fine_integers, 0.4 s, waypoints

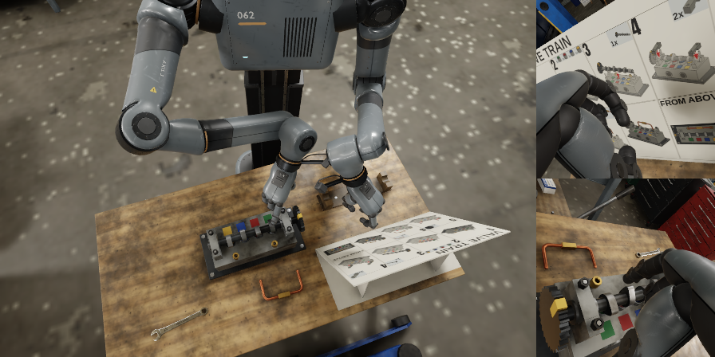R 399 9 985, 0 0 -100, 85 -52 0, 71, tips 17 -13 121, 29 105 124, 6 43 75, -13 40 66. L 440 221 994, 3 1 -100, -66 -76 -2, 11, tips 17 -27 108, 26 -65 109, 6 -44 75, -13 -40 67. Base. Camera 720 -25 1819, -43 0 -90, 1 100 0
39880,924,98497,27415,15333,-88,7104,1693,-1322,12148,2898,10515,12358,560,4349,7455,-1311,4021,6625,44020,22145,99435,-29287,10937,-372,1089,1733,-2699,10750,2562,-6521,10914,560,-4354,7503,-1312,-4045,6667,0,0,0

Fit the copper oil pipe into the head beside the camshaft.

43250,526,99561,27131,15684,1593,4867,1696,456,12369,2790,9035,12477,560,4370,7437,-1339,4095,6558,43976,22087,99435,-29284,10936,-371,1135,1755,-2641,10762,2605,-6523,10912,560,-4333,7438,-1316,-4044,6677,-2,0,-10
